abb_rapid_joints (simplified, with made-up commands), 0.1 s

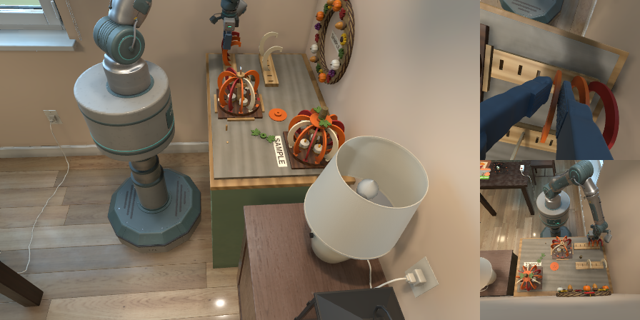R joints -41 36 108 3 38 38, 413 349 958, -5 0 -100, -1 100 0, 13. Torso joints 254. Base. Camera 321 -987 1755, 10 63 -77, 99 -8 6
MoveAbsJ [-41.5,35.8,107.9,3.0,38.2,38.3], v10, fine, tool0;
g_MoveTo 13.0;
Set_torso [254.1];
Set_base [0.0,0.0,0.0];

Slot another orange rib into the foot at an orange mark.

MoveAbsJ [-41.4,35.7,108.1,2.7,37.8,38.5], v20, fine, tool0;
